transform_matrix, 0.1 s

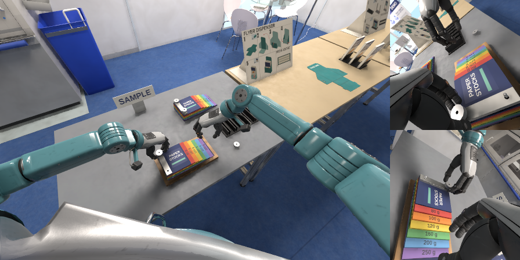R 479 45 118, 0 0 -100, -13 99 0, 39, tips 15 20 124, 21 74 126, 4 74 125. L 381 219 81, -1 0 -100, -86 51 1, 30, tips 16 -24 125, 21 -69 125, 4 -69 126. Base. Camera 104 16 637, 60 13 -79, 21 -98 0
right matrix: -0.992 -0.126 -0.003 0.479 -0.126 0.992 0.002 0.045 0.003 0.002 -1.000 0.118; gripper: 0.039; thumb: 0.015 0.020 0.124; index: 0.021 0.074 0.126; middle: 0.004 0.074 0.125
left matrix: -0.505 -0.863 -0.010 0.381 -0.863 0.505 0.000 0.219 0.005 0.009 -1.000 0.081; gripper: 0.030; thumb: 0.016 -0.024 0.125; index: 0.021 -0.069 0.125; middle: 0.004 -0.069 0.126
base: 0.000 0.000 0.000

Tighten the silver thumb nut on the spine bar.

right matrix: -0.992 -0.126 -0.002 0.479 -0.126 0.992 0.001 0.045 0.002 0.002 -1.000 0.117; gripper: 0.040; middle: 0.004 0.075 0.126
left matrix: -0.026 -1.000 -0.002 0.383 -1.000 0.026 0.003 0.220 -0.003 0.002 -1.000 0.081; gripper: 0.018; thumb: 0.016 -0.030 0.125; index: 0.021 -0.065 0.125; middle: 0.004 -0.064 0.126
